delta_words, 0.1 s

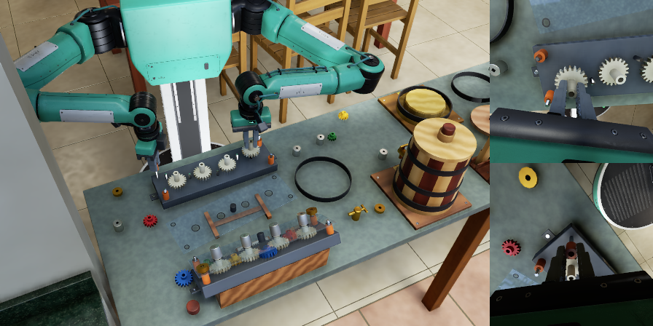R -268 1002 936, 0 100 0, 12 0 99, 17. L 12 997 1015, 0 100 0, -99 0 -16, 15. Base. Camera 1092, 0 73 68, 100 1 0

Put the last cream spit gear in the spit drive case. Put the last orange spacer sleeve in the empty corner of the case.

R down 9 close 17 L down 7 close 14 B500500500
